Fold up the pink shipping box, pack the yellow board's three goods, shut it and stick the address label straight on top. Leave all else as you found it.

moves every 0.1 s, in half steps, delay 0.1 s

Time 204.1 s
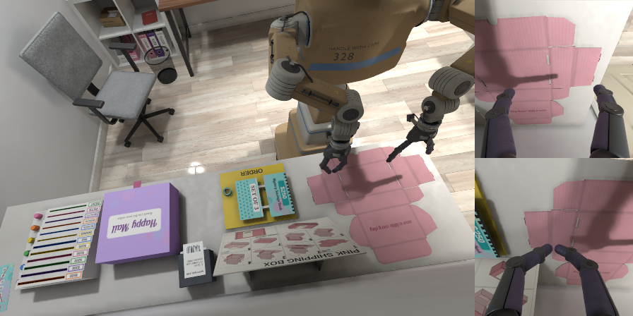C562 R569715332503597475599501515002t500490646i500509647e525627371 L636714342504597475599500515126t500575646i500426647e670622389

R522506494
hold
hold
R499498503 L501498502
hold
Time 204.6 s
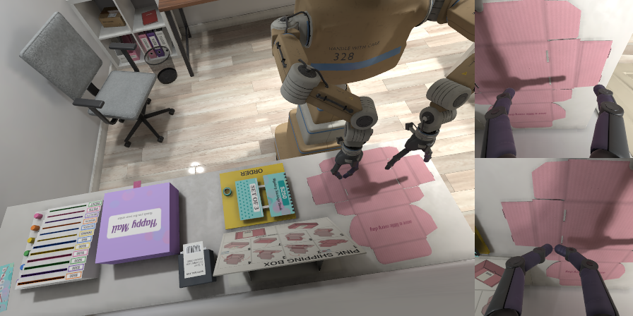C562 R574717330504597474599500515002t500490646i500509647e527628371 L636717340504597474599500514126t500575646i500426647e670624389

R499498503
R498498504 L501498502
hold
R499498503 L499498503
hold
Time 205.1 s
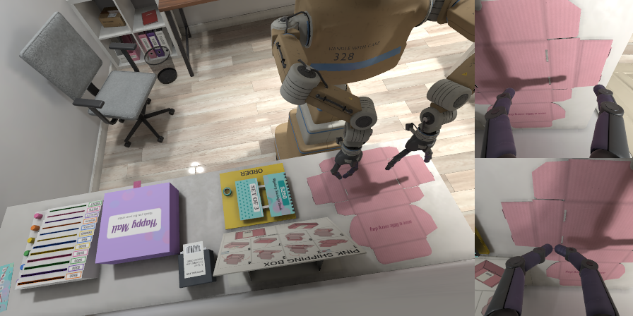C562 R574717330504597474599500515002t500490646i500509647e527628371 L636717339504597474599500515126t500575646i500426647e670624389

hold
R517528490 L491530484513498502500
R535558477500498500500 L484562468523498503500
R538566474 L482572464525498504500
R532554479 L487562473521498504500
R521540488 L487540485511500503500
